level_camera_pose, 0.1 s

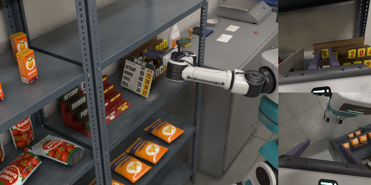R 713 694 1754, 0 100 0, -93 0 -37, 128. L 18 896 1825, -81 9 57, 58 0 82, 31. Base. Camera 1040, -1 53 85, 100 3 0
R678674689500600500407500463128 L505724706419509557558500582031 B500500500

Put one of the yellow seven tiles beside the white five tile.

L507720702419509557557500582020
